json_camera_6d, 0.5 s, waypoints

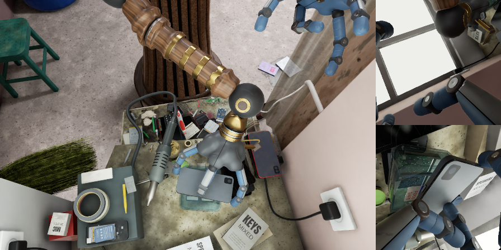R 52 172 758, -30 81 50, -38 38 -85, 0, tips 0 34 122, 91 0 180, -2 27 179, -93 -1 180. L 235 -165 560, -40 91 1, -30 -14 94, 84, tips 0 -34 132, 100 0 179, 0 -138 161, -99 0 179. Camera 1721, -1 -40 -92
{"right": {"position": [0.052, 0.172, 0.758], "rotation": [0.875, 0.443, -0.195, -0.379, 0.376, -0.845], "gripper": 0.000, "thumb": [0.000, 0.034, 0.122], "index": [0.091, 0.000, 0.180], "middle": [-0.002, 0.027, 0.179], "ring": [-0.093, -0.001, 0.180]}, "left": {"position": [0.235, -0.165, 0.560], "rotation": [-0.865, -0.379, -0.327, -0.296, -0.140, 0.945], "gripper": 0.084, "thumb": [0.000, -0.034, 0.132], "index": [0.100, 0.000, 0.179], "middle": [0.000, -0.138, 0.161], "ring": [-0.099, 0.000, 0.179]}}

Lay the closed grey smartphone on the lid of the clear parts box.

{"right": {"position": [0.051, 0.181, 0.777], "rotation": [0.876, 0.441, -0.194, -0.377, 0.376, -0.846], "gripper": 0.000, "thumb": [0.000, 0.034, 0.122], "index": [0.084, 0.000, 0.181], "middle": [-0.001, 0.027, 0.179], "ring": [-0.087, 0.000, 0.181]}, "left": {"position": [0.235, -0.166, 0.560], "rotation": [-0.865, -0.379, -0.327, -0.295, -0.141, 0.945], "gripper": 0.084, "thumb": [0.000, -0.034, 0.131], "index": [0.100, 0.000, 0.179], "middle": [0.000, -0.139, 0.161], "ring": [-0.099, 0.000, 0.179]}}
